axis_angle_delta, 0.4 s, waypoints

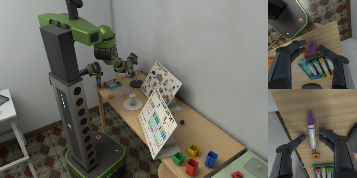R 645 129 17, 0 0 -100, -33 -95 0, 34, tips 0 -26 145, 12 25 146, -12 25 146. L 301 196 38, 0 0 -100, 70 72 0, 34, tips 0 26 145, 12 -25 147, -12 -25 146. Base. Camera -747 -1263 1169, 60 58 -56, 68 -73 -3

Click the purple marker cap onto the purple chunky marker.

right position: -0.1 0.0 -0.2; gripper: 2.6; thumb: 0.0 0.5 0.0; index: 0.0 -0.5 0.0; middle: 0.0 -0.4 0.0
left position: 0.0 0.0 -0.1; gripper: 2.6; thumb: 0.0 -0.4 0.0; index: 0.0 0.5 0.0; middle: 0.0 0.5 0.0
base: 0.0 0.0 0.0
